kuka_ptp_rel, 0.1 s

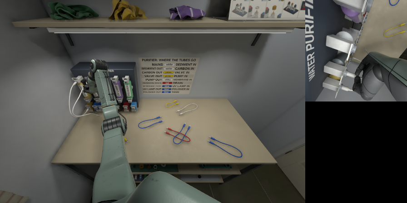R joints 42 60 70 34 -101 147, 769 -407 343, 97 16 -20, -21 4 -98, 0, tips 19 48 128, 25 66 131, 8 54 78, -13 51 69. Torso joints 572. Base. Head -63 43. Camera 64 -65 759, 33 -66 -68, -89 -45 0

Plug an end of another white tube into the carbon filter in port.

PTP_REL {A1 0.10, A2 0.07, A3 -0.35, A4 0.06, A5 0.18, A6 -0.19}
SET_thumb({thumb_x 0.0, thumb_y 1.0, thumb_z -1.0})
